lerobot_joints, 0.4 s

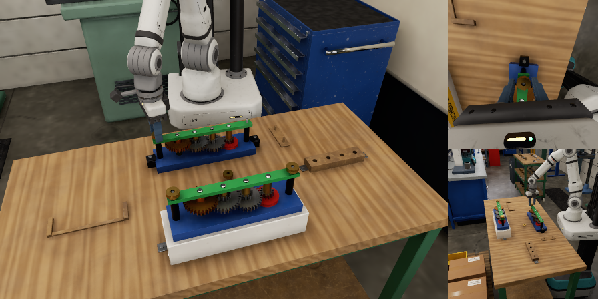R joints 24 9 130 0 41 47, 401 -152 112, 0 0 -100, -95 -32 0, 36. Torso joints 479. Base. Camera 1248 -50 724, -77 9 -63, 12 99 -1
{"j1.pos": 24.0, "j2.pos": 8.9, "j3.pos": 129.6, "j4.pos": -0.1, "j5.pos": 41.3, "j6.pos": 47.3, "grip.pos": 33, "t1.pos": 478.5, "forward.pos": 0.0, "left.pos": 0.0, "turn_left.pos": 0.0}

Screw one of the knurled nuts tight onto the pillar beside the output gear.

{"j1.pos": 23.9, "j2.pos": 9.2, "j3.pos": 129.4, "j4.pos": -0.2, "j5.pos": 41.7, "j6.pos": -5.1, "grip.pos": 33, "t1.pos": 478.5, "forward.pos": 0.1, "left.pos": 0.0, "turn_left.pos": 0.0}
